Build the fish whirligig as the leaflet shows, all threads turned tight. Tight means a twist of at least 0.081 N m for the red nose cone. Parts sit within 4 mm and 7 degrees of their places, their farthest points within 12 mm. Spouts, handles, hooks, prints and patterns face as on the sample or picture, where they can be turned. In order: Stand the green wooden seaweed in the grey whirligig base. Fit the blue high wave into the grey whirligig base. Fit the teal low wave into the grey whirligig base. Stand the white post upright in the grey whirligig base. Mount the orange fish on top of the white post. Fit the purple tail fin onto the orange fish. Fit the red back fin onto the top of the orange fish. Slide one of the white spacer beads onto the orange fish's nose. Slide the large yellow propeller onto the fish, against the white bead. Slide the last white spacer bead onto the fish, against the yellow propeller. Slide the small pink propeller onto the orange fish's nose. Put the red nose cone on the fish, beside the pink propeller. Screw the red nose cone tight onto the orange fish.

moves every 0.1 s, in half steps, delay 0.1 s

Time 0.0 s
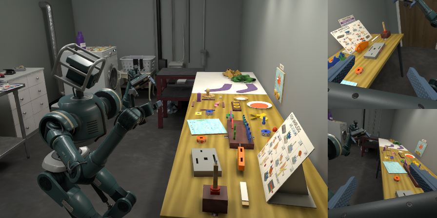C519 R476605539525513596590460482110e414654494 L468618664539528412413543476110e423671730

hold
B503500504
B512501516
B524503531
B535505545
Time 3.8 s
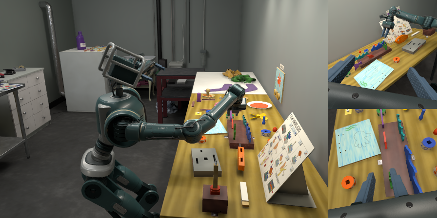C519 R586644615508577563599498489032e524634545 L487603696574528439434543439110e421657743

R514530507493506504500
R505520503
R501510502
R500504500
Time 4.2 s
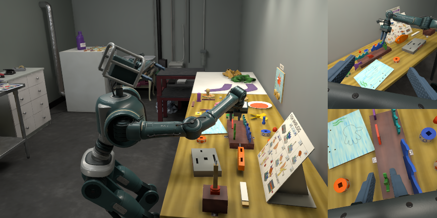C519 R589651617509582557599500485032e525634550 L487603696574528439434543439110e421657743

hold
hold
R499506498
R499516496500502500500
R499530493
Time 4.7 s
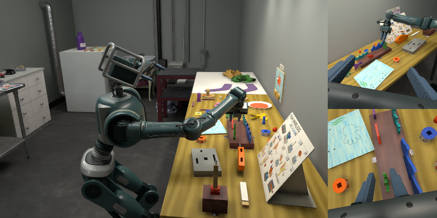C519 R589652617509582557599500485032e525634550 L487603696574528439434543439110e421657743

R501540492
R499550493500500503500
R499556493
R499554496
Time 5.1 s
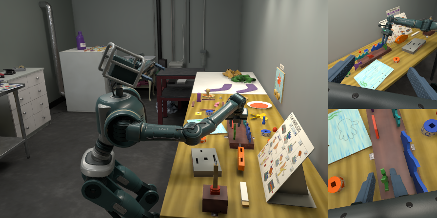C519 R589661615509582557599501484032e524640547 L487603696574528439434543439110e421657743

R500548497
R500538500
R500528500
R500516500
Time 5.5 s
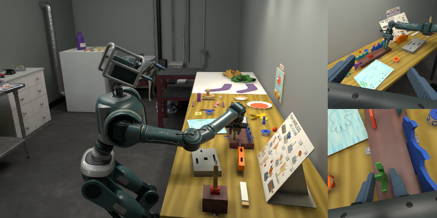C519 R589671615508582557599501484032e523646545 L487603696574528439434543439110e421657743

R500510500
hold
hold
hold
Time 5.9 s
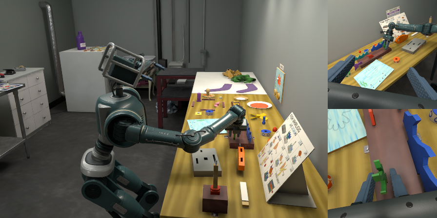C519 R589674615509582557599501484032e523647545 L487603696574528439434543439110e421657743

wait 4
R500500500500500500468
hold
hold
hold
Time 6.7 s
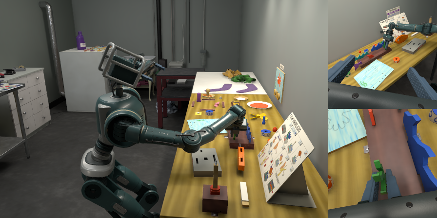C519 R589674615509582557599501484012e523647545 L487603696574528439434543439110e421657743

hold
hold
R500496500
R500492500
R495486497
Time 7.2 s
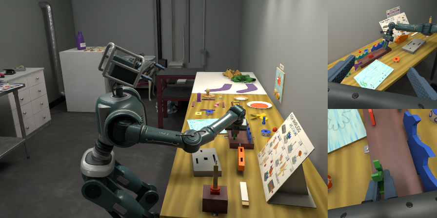C519 R589674615509582557599501484008e523647545 L487603696574528439434543439110e421657743

R485480491
R468474483500498500500
R442468467498496504500
R411460449496492511500
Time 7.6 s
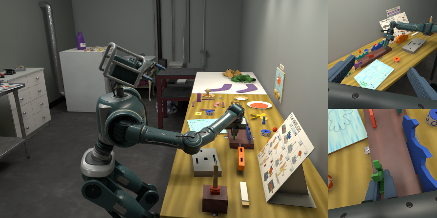C519 R589672614513581558599496483008e522648540 L488603697574529439433543439110e421657743

R492490496500500500500 B500500500
hold
hold
hold
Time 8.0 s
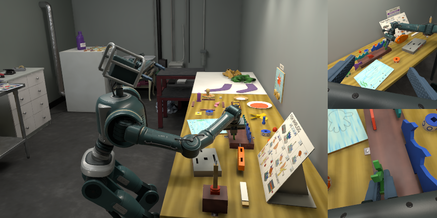C519 R588671614518578560598491482008e522650538 L487602696574528439434543439110e422657743

hold
R493498498
R496498498
R497498500
R498500501
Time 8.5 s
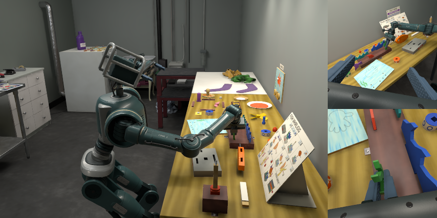C519 R588671614517579559598492483008e522649538 L487603696574528439434543439110e421657743

R498498501
R500494500
R500486500
R500474500
